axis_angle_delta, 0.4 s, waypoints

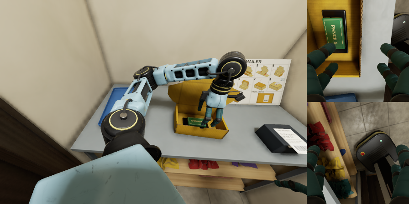R 438 -58 921, 0 0 -100, -63 -78 0, 112, tips 18 -66 131, 19 66 131, -19 66 131, -19 -66 131. L 406 270 973, 0 0 -100, -52 -86 0, 68, tips 19 42 131, 19 -42 131, -19 -42 131, -19 42 131. Base. Head 68 41. Camera 85 80 1309, 28 70 -65, 93 -37 0

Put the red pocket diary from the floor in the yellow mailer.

right position: 0.0 0.0 0.0; index: 0.0 0.0 0.0; middle: 0.0 -0.1 0.0; ring: 0.0 0.0 0.0
left position: 0.0 0.0 0.0; gripper: 6.8; thumb: 0.0 0.1 0.0; index: 0.0 0.0 0.0; middle: 0.0 0.0 0.0; ring: 0.0 0.0 0.0
base: -0.5 -2.5 4.0
